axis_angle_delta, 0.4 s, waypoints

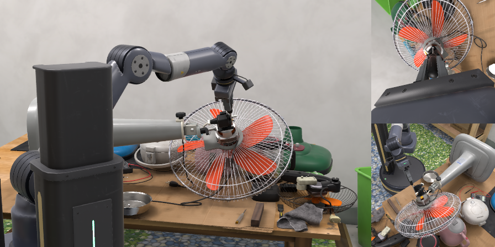R 206 -706 358, 41 -48 -77, -41 66 -63, 21. Camera -1120 415 683, 79 -57 -22, -58 -82 1

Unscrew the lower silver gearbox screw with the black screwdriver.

position: 0.2 -0.1 -0.4; rotation: -0.39 0.48 0.78 44.3; gripper: 0.0
